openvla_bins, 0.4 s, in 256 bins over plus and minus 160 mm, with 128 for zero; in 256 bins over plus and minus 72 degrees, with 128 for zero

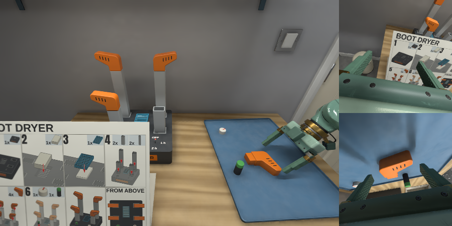R 373 148 548, -58 69 43, 5 56 -83, 110. L -461 77 249, 8 -4 100, 100 5 -8, 106. Base. Head -10 34. Camera 493, 0 -83 -56

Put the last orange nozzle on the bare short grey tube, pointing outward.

122 144 138 128 128 128 255 128 128 128 128 128 128 246 128 128 128 128 128
